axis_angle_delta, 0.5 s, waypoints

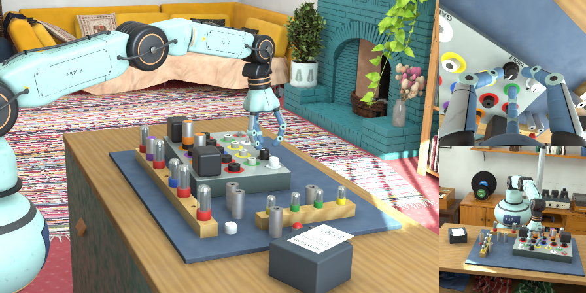R 700 175 106, 10 -6 -99, -1 -100 6, 36, tips 0 -26 146, 23 13 147, -23 13 146. Base. Camera -61 -1370 646, 36 88 -31, 93 -37 1

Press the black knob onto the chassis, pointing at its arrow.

position: 0.0 0.0 0.0; rotation: 0.42 0.91 -0.07 0.2; gripper: 2.6; thumb: 0.0 0.4 0.0; index: -0.6 -0.4 0.0; middle: 0.4 -0.2 0.0
base: 0.0 0.0 0.0
